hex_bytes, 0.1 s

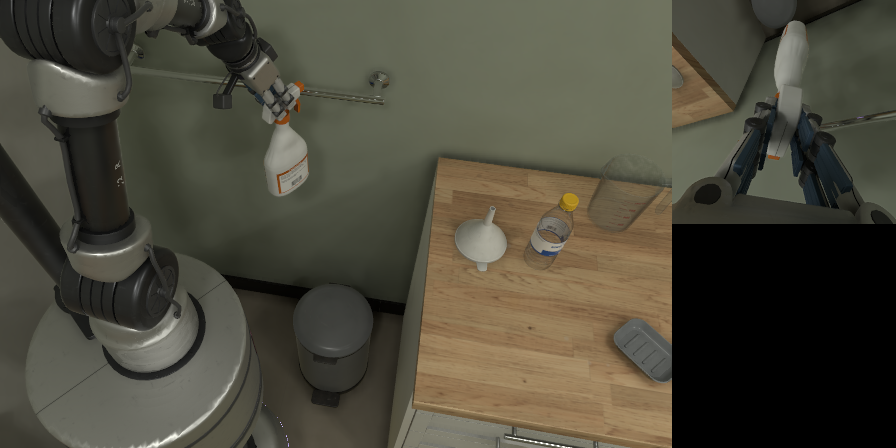R -114 760 812, 26 92 29, -71 -2 71, 23. Camera 1069, 0 82 57, 100 0 0

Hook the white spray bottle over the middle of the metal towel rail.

7FB8D881F7AC7F7726E31
